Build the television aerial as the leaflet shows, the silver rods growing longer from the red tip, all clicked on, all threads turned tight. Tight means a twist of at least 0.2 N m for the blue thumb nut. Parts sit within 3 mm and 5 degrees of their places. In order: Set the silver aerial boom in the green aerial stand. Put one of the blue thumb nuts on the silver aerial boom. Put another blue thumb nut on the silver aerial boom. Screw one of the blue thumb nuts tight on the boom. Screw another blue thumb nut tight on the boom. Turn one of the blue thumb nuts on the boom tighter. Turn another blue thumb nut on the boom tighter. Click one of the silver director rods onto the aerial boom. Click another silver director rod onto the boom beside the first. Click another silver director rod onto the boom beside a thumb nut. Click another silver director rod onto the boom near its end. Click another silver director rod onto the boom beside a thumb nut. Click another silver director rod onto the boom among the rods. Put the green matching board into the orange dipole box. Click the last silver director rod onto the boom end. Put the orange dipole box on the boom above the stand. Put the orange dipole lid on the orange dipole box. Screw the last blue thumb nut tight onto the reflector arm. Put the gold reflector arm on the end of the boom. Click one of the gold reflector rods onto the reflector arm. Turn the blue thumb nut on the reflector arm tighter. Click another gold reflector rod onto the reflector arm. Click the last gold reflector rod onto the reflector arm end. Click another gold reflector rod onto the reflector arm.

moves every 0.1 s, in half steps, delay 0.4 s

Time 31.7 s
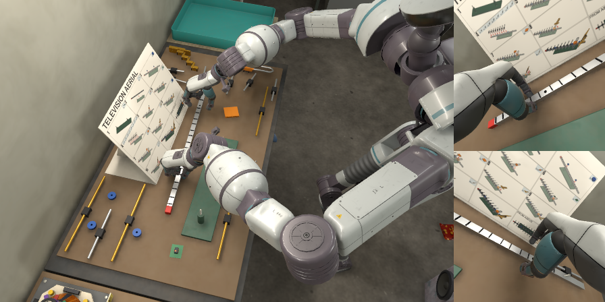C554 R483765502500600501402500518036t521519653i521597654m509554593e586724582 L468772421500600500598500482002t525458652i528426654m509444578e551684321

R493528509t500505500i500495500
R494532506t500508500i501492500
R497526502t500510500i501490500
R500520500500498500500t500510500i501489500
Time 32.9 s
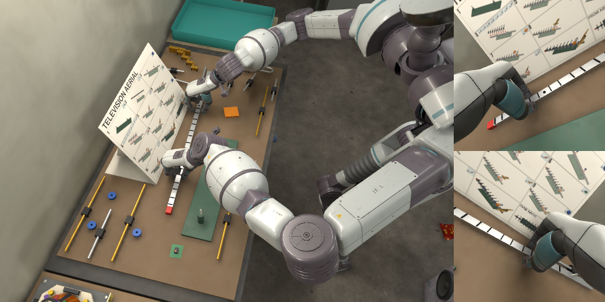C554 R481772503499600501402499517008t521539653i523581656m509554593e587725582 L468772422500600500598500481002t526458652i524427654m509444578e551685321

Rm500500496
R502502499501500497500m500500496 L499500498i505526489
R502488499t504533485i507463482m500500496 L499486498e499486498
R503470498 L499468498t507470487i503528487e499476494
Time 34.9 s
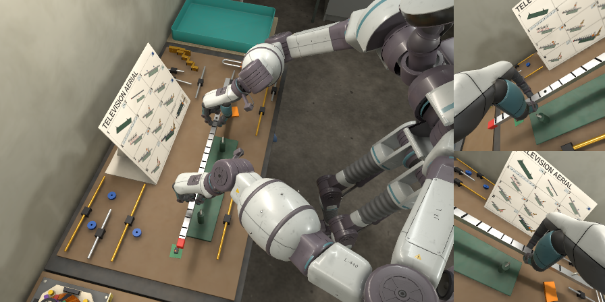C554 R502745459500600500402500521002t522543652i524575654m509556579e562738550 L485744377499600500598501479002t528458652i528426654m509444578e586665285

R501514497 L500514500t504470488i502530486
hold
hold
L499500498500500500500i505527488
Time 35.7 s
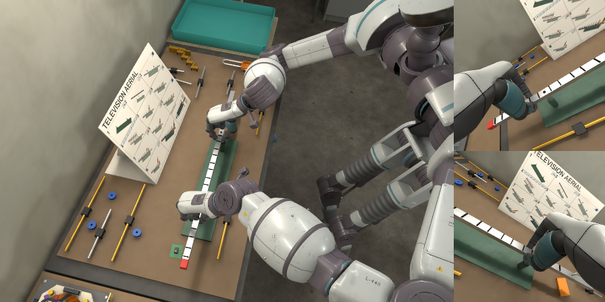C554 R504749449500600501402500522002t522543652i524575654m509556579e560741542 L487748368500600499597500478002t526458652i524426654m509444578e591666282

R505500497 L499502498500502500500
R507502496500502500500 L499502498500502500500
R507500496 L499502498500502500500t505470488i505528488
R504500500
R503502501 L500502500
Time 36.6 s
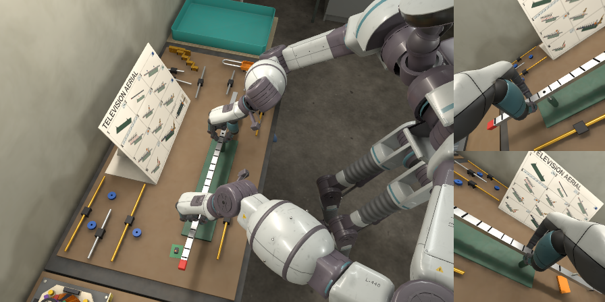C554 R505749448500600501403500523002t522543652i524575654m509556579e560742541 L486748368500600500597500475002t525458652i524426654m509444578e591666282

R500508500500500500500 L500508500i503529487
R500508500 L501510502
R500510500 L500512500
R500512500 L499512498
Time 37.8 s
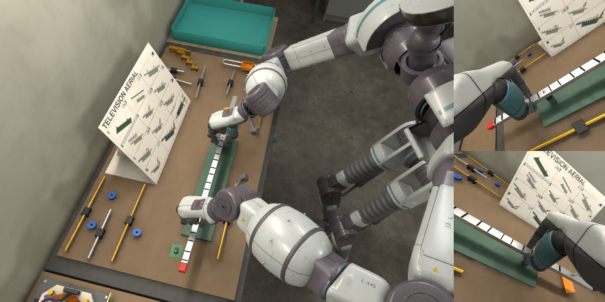C554 R505755448500600501403500524002t522543652i524575654m509556579e563743543 L487755367500600499597500475002t525458652i524426654m509444578e591669282

R500504500
hold
hold
Rt502514496i503485495 Lt501485495i502515495
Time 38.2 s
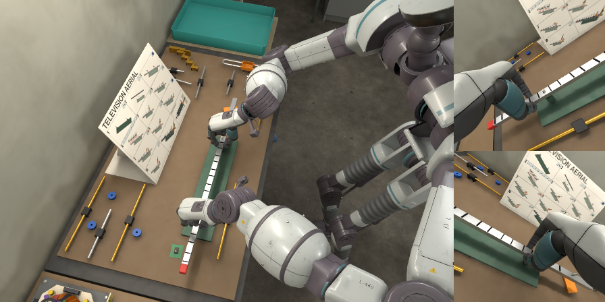C554 R505757448500600501403500524002t522543652i524575654m509556579e564744543 L487757368500600500597500475002t525458652i524426654m509444578e590670282

Rt500501500i500499500 Lt500499500i500501500
Rt500499500i500501500 L498500501t500501500i500499500
R497498499 L498498501
R498482501t500500499i500500499 L500486500t500500499i500499500
R500464500t500500499i500501500 L500472500e500482500
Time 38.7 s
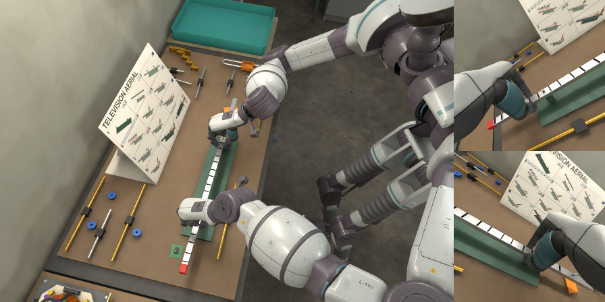C554 R505757448500600501403500524003t522542652i524575654m509556579e564744543 L487757368500600500597500475003t524458652i524426654m509444578e590670282

R503456493500502500500t500496500i499505500m500500501 L496470498t500504500i499496500m500500501
R503460486t500490501i499509500m500500502e466478485 L495480496500496500500t499510501i499491500m500500502
R503462482500502500500t500487501i499512500m500499509e439438506 L494486494500494500500t498510501i499490500m500501509
R501460483500502500500t500487501i499512500m500500507e423400523 L492486495500496500500t498507501m500501506
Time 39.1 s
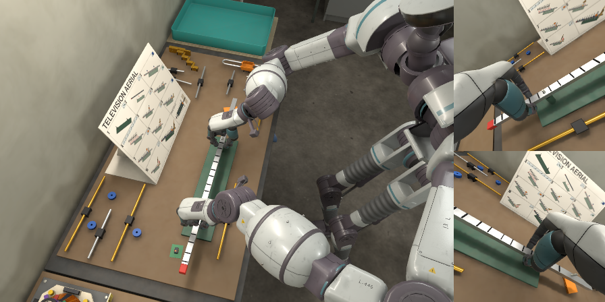C554 R505755448500600501403500524005t522541652i524576654m509556579e562743542 L486755368500600499597500476006t524460652i524424654m509444578e591668282

R504460479500504500500t500489501i499509501m500500508e419386516 L487488489500492500500m500500508
R505460469499504498500i499505500m500500506e420384499 L480494482500486500500t499501500m500500503
R505460462501504497500e425390484 L474496476500484500500m500500503
R502460457501504497500m500500503e432396471 L470496473500482500500m500500503
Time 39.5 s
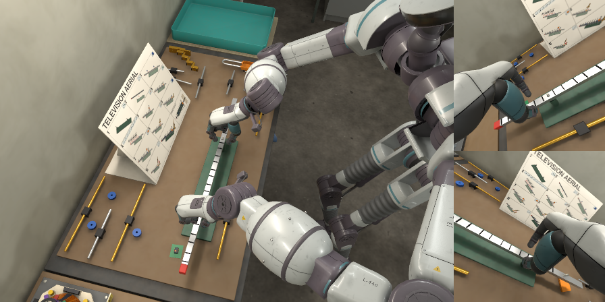C554 R506746445499600501403499525021t522530653i523587654m509555585e551731543 L485750367500600499598500478019t523469653i523415654m509445584e591667282

R482462443499504498500e433398454 L459494466500476500500
R457462428499506498500e433396435 L447492454498468501500m500500503
R434472428499508498500e441394432 L445498447498466501500
R418486432499508498500e453394440 L448508445500466500500
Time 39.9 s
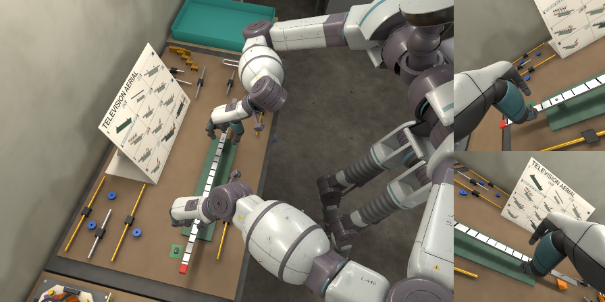C554 R507738438499600501404499528033t521522653i522594654m509555592e534707540 L481749363500600500599500488021t522471653i523413654m509445589e589666283

R408496443500508500500e463398445 L457514451501470502500m500500501
R403498450498508501500e473418446 L461510462499474503500
R399504460498508501500e484460449 L472510472498482501500
R398508465498506501500e489490451 L479508480498490501500
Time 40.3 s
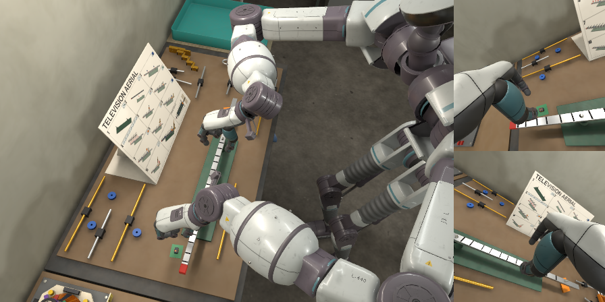C554 R496731423500600501406500533033t522521653i522594654m509555593e522684526 L470748353501600500599499511021t522471653i523413654m509446592e584667286

R396514469498506501500e492504451 L488504488498494501500
R396524473498508501500e493510449 L496504498498498501500
R398530477499508503500e494512447
R399536479499508503500e497516444
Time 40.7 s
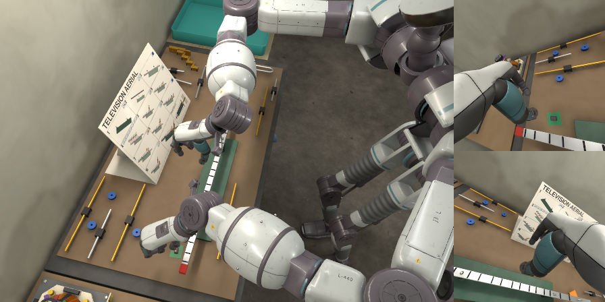C554 R475731413501600501408500539033t522521653i522594654m509555593e517673513 L463750345500600501596499528021t522471653i523413654m509446593e581668288

R401542482499508503500
R401548487499506503500
R405556489499506503500
R406558491498508504500
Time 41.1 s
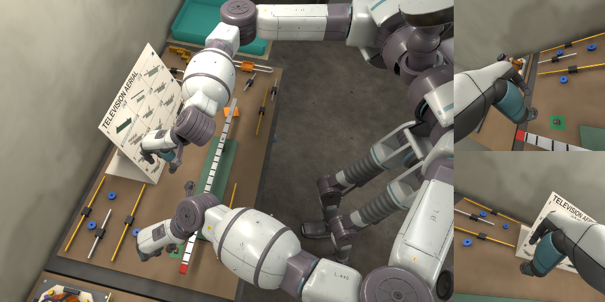C554 R452736407502600501411501545033t522521653i522594654m509555593e516675500 L462751344500600500596500529021t522471653i523413654m509446593e581669288

R412562492499508503500
R419562492500506504500
R436562494500506504500
R453560495 L502500499
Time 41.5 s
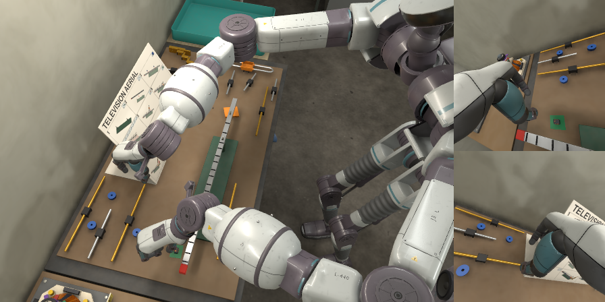C554 R431746404502600501413502550033t522521653i522594654m509555593e516680484 L462751344500600500596500529021t522471653i523413654m509446593e581669288

R476550498499502503500
R494542501
R499526503
R499512503501500502500
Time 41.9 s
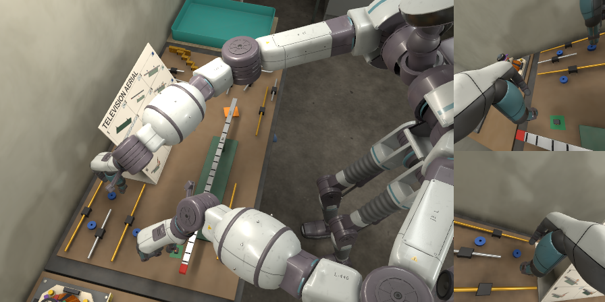C554 R415758403502600500416502555033t522521653i522594654m509555593e520686465 L462751344500600500596500529021t522471653i523413654m509446593e581669288

hold
L500500500
R502502499
hold
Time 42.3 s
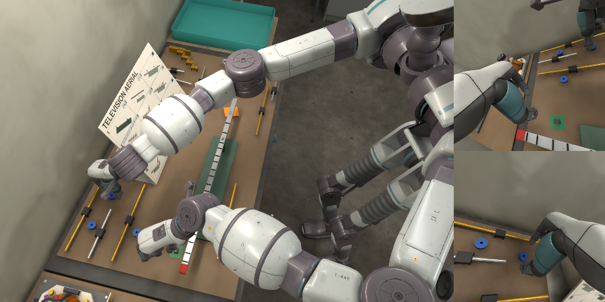C554 R413764403501600500417501555033t522521653i522594654m509555593e522689461 L462751344500600500596500529021t522471653i523413654m509446593e581669288

R501508502t500504500i500498500
R501526502t500506500i500496500
R503536501
R502532499t500505500i501496501
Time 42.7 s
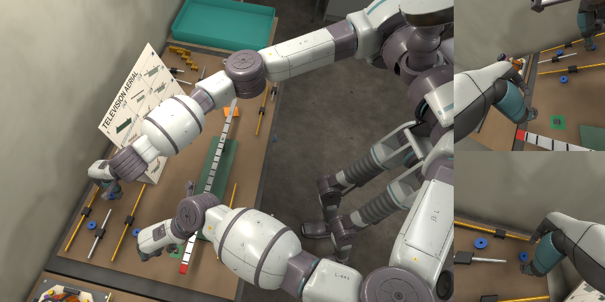C554 R413765403501600500417500555033t522521653i522594654m509555593e522689461 L462751344500600500596500529021t522471653i523413654m509446593e581669288

R500520500t500504500i501496501
R500512500t500504500i501495500
R500506500t499504500i500493500
R500504500t499504500i500493500
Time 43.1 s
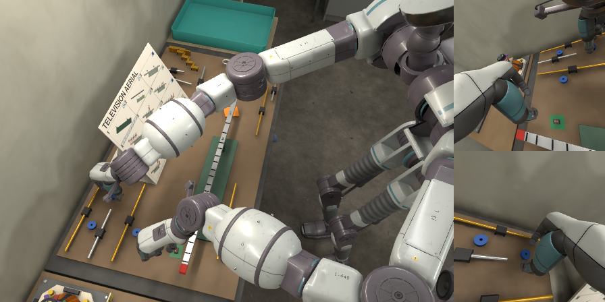C554 R413770403501600500417501555026t522526653i522591654m509555593e523692460 L462751344500600500596500529021t522471653i523413654m509446593e581669288

Rt500505500
Rt500505500i501492500
Rt500505500i501491499
Rt500505500i501490499
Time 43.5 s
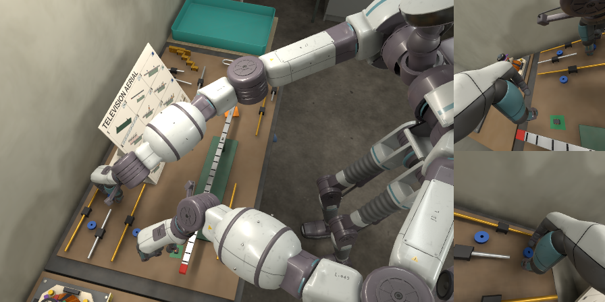C554 R413772403501600500417500555019t521531653i522586655m509555593e524693459 L462751344500600500596500529021t522471653i523413654m509446593e581669288

Rt500502500
Rt500504499i501491498m500500499
Rt501508497i502487496m500500496
Rt501512496i502485495
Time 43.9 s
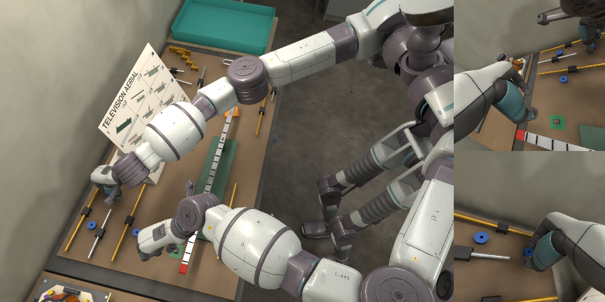C554 R413772403500600501417500555011t521537654i523581656m509555593e524693459 L462751344500600500596500529021t522471653i523413654m509446593e581669288

Ri502486496m500500496
R502496499t501512497m500500496
R502478499m500500496
R504456502m500500496e485472530
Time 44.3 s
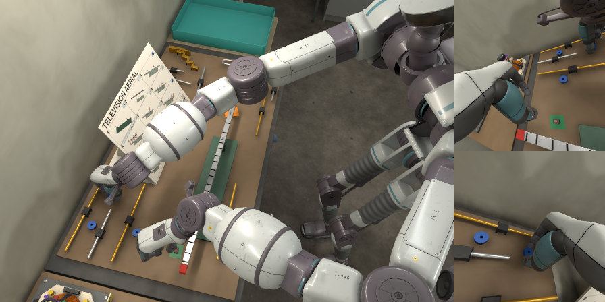C554 R413772403500600501417500555009t522537653i523579655m509555590e524693459 L462751344500600500596500529021t522471653i523413654m509446593e581669288

R514434503500498500500
R531424505500496500500m500500496
R556428508499494498500
R576436511499492498500m500500496e480472600
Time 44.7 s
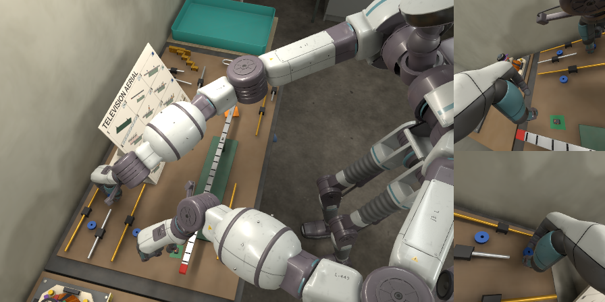C554 R413769403501600500417500555009t522538653i523578655m509555585e522690462 L462751344500600500596500529021t522471653i523413654m509446593e581669288

R589446512501492497500e486474594
R593454512501492497500e493482586
R597462515500492496500e498488578
R598466516500492496500e501488572
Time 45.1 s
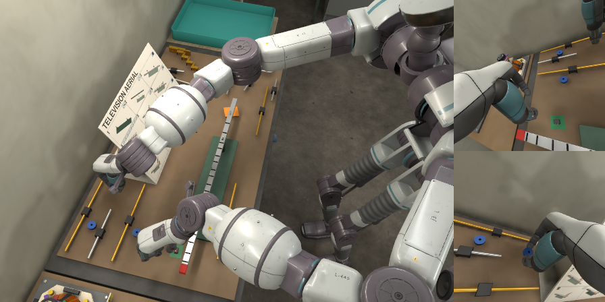C554 R422754404499600500415499552009t522538653i523578655m509555581e517684481 L462751344500600500596500529021t522471653i523413654m509446593e581669288

R598472521501490497500e503490568
R600480524501490497500e506496564
R600482527500492496500e508498560
R600488531500492496500e510500559
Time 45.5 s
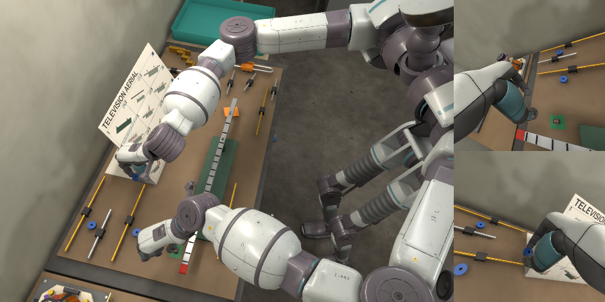C554 R443744407499600500412499547009t522538653i523578655m509555579e516680499 L462751344500600500596500529021t522471653i523413654m509446593e581669288

R598494535501492497500e511502558
R596500541501492497500e513504557
R594502544501492497500e517506560
R592506553502492496500e519508563
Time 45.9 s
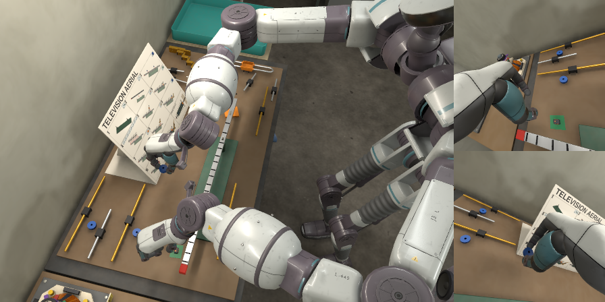C554 R464740412499600500409500541009t522538653i523578655m509555579e518680514 L462751344500600500596500529021t522471653i523413654m509446593e581669288

R586510558501492497500e523506566
R579514567501492497500e528508574
R570514575501490497500e534504580
R558516582501490497500e540500588
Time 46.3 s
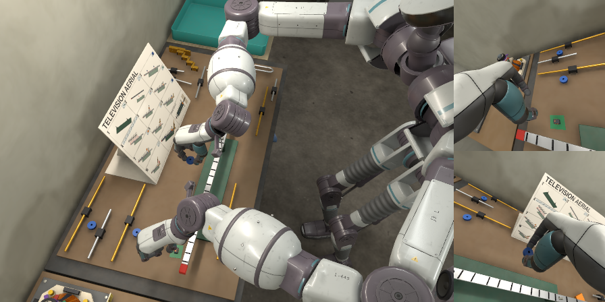C554 R485740421499600500406499535009t522538653i523578655m509555579e522681527 L462751344500600500596500529021t522471653i523413654m509446593e581669288

R541512585501492497500e546496589
R525510581501494497500e547494584
R514516566501494497500e544498569
R506520545e531500549
